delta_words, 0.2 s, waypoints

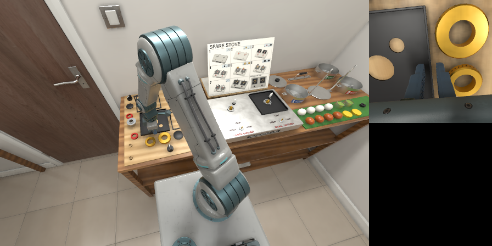R -168 690 442, 0 100 0, 21 0 -98, 16. Base. Head -14 54. Camera 728, 0 81 58, 100 0 0

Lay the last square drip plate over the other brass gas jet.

R down 13 near 1 tipaway 0
